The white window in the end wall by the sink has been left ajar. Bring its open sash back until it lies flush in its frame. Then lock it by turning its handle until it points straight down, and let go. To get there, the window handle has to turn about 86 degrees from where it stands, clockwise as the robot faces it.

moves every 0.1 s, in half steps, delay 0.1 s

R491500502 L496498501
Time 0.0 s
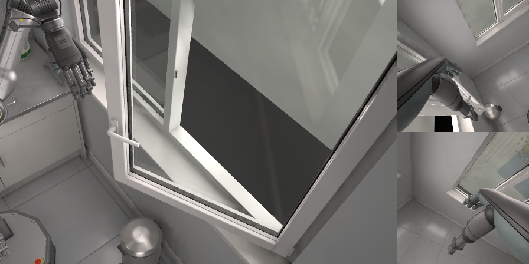C551 R407717344500600500566500425114t518487647i525624648m505625649r485625645l467623622e324717377 L424722470500600500434500575114t518513647i525376648m505376649r485375645l467377622e372708556

Lt508496502i500496499m500499500
Lt544469501i502482492m500489498r500495499l500499500
Lt568433484i504466480m500473495r498486495l497495497
Lt559403460i506460471m500459486r496465483l492488492
Lt512398444i505472476m500457476r495466480l488481484
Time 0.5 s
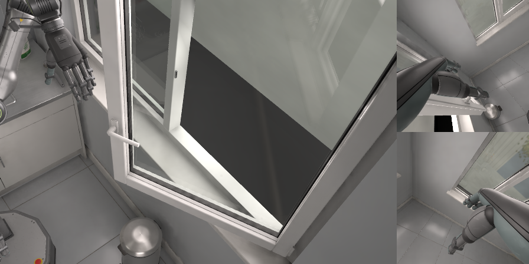C551 R407717344500600500566500425114t518487647i525624648m505625649r485625645l467623622e324716378 L424722470500600500434500575097t576468642i528352636m505355646r484365642l465375621e372708556

Lt479426456m501476484r496472479l489480481
Lt480465477i501494493m501488489r498486487l494489488
Lt487489494i501496495m500494494r499492492l497495494
Lt493496499
L499506502501500498500m500497497
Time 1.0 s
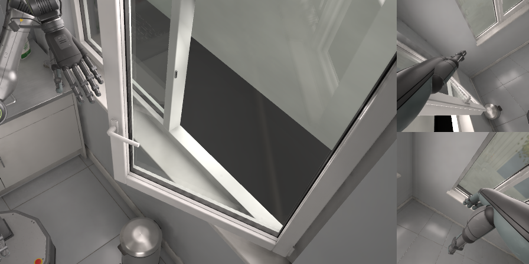C551 R407717344500600500566500425114t518487647i525624648m505625649r485625645l467623622e324716378 L424722470500600500434500575034t571379590i531334621m505319623r479328617l453354602e372708556

L506518502503500497500i500496495l500500499
L522542503508502494500l500499499
L541568504514504489500t501500500l500500499
L558592501515506486500
L569606494517508480500l500501501
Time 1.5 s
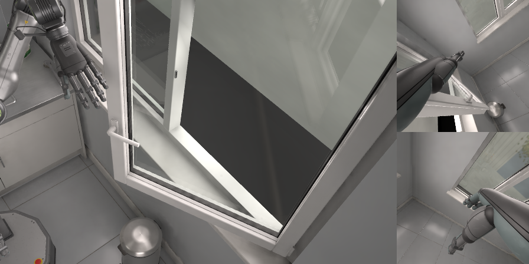C551 R407717344500600500566500425114t518487647i525624648m505625649r485625645l467623622e324716378 L428730470503600505435499576033t567377589i531334621m505318622r479328616l452354601e377711557

L576612485515510477500
L576612475512512472500
L576610464509512469500
L573608451504514466500t499500500
L570600442500514465500
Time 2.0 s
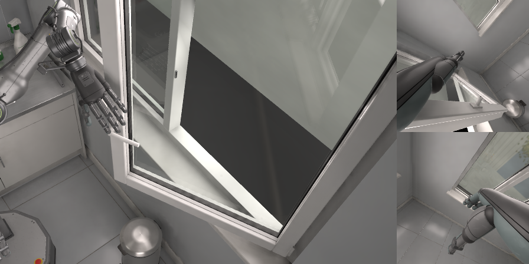C551 R407717344500600500566500425114t518487647i525624648m505625649r485625645l467623622e324716378 L446752467520597513440502580033t567377588i531334621m505318622r479328616l452354602e398727559

L565592430494514465500e609620472
L561586422488512463500e595618468
L553582414482512463500
L547576408478512462500
L538568403471512464500
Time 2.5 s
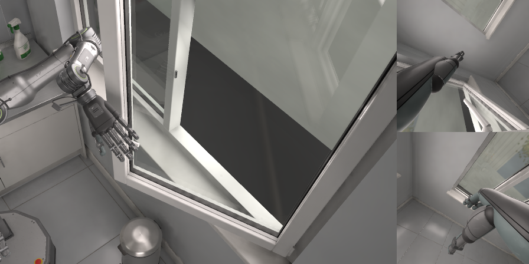C551 R407717344500600500566500425114t518487647i525624648m505625649r485625645l467623622e324716378 L461771451544590504450521584033t566377588i531334621m505318622r479328616l452354602e419751554

L532562401467508465500
L524554405464506468500
L516548411459502469500
L510542419458498473500
L504540430456494474500
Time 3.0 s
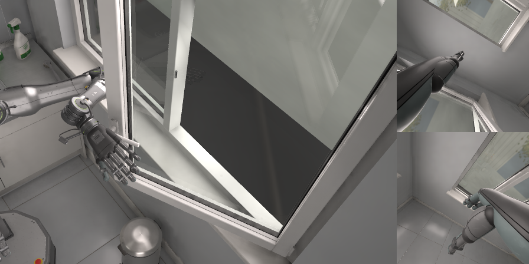C551 R407717344500600500566500425114t518487647i525624648m505625649r485625645l467623622e324716378 L469783429564574479463554576033t566377588i531334621m505318622r479328616l452354602e436792538

L502538444454492478500
L501538456454488480500
L500538471455484484500
L499540483457480485500
L497544495458476487500
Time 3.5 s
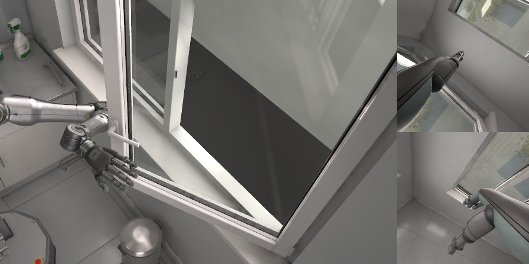C551 R407717344500600500566500425114t518487647i525624648m505625649r485625645l467623622e324716378 L470790420574557465466577554033t566377588i531334621m505318622r479328616l452354602e435821526

L496548507459472490500
L494554519462468493500
L493558531464466493500
L489566543468462495500
L485572550470458495500
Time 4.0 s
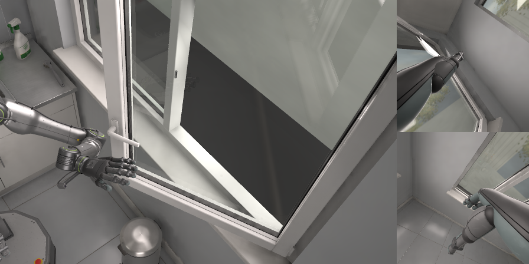C551 R407717344500600500566500425114t518487647i525624648m505625649r485625645l467623622e324716378 L470799422584543467463590523033t566377588i531334621m505318622r479328616l452354602e421853513

L480578559474456496500
L474584565478454497500
L466588571482452499500
L460592578487450500500
L452594584492448500500
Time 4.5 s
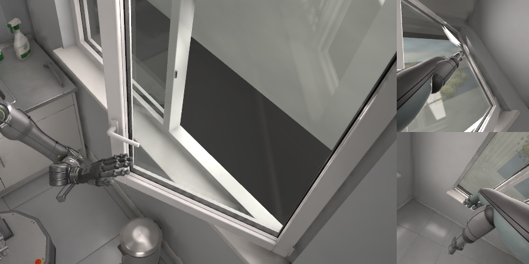C551 R407717344500600500566500425114t518487647i525624648m505625649r485625645l467623622e324716379 L466815436592537486462592495033t566377588i531334621m505318622r479328616l452354602e395878503

L445596586496450501500
R491502502 L440594588500450500500
L442588587504454501500
L454574582506462502500
L472556579506474502500
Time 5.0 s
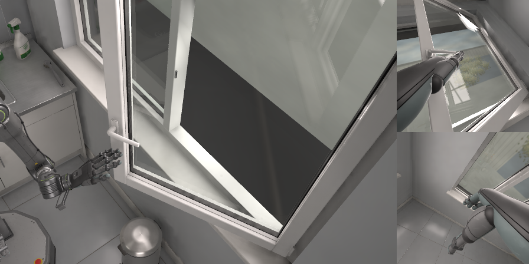C551 R407717344500600500566500425114t518487647i525624648m505625649r485625645l467623622e324716379 L455834455592536516467592480033t566377588i531334621m505318622r479328616l452354602e364892498

L492532575504488501500
L511516574502498499500
L522504571
L530500574499500496500
L540498581497500497500
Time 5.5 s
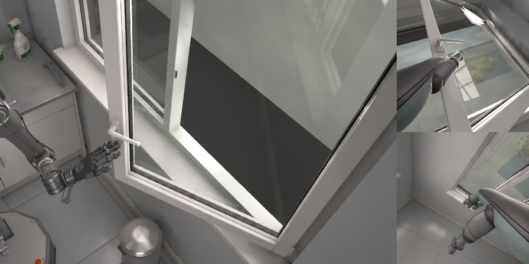C551 R407717344500600500566500425114t518487647i525624648m505625649r485625645l467623622e324716378 L456840470591535524469593480033t566377588i531334621m505318622r480327616l454353601e359891514

L548498592495500494500
L557498601496500493500l498501500
L562498606496500493500
L568498608496498493500
L570496609494498492500r498501500l499501501
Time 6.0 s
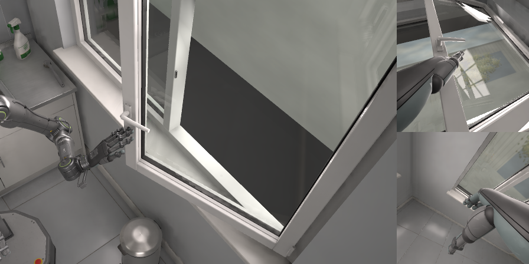C551 R407717345500600500566500425114t518487647i525624648m505625649r485625645l467623622e324716378 L469840491592531522474594478033t566377588i531334621m505318622r480327615l452354601e377871550

L573496605494498492500l500499500
L575496604494498492500r498501501
L578496601496496493500r498502502l501500500
L581496600496496493500r499501502
L580496595496496493500r499500501
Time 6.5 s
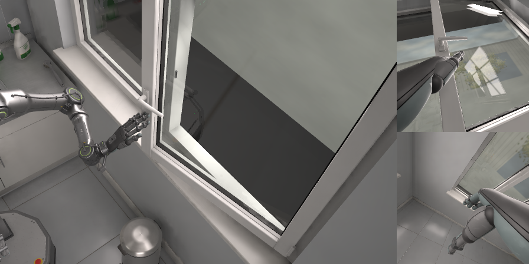C551 R407717344500600500566500425114t518487647i525624648m505625649r485625645l467623622e324716378 L483840510594527522479594474033t566377588i531334621m505318622r479328616l452354602e387849567

L577496590494498492500
L574496581494498492500r500500499
L567496570r500499499
L559498560497498495500r501500499
L550498550497498497500
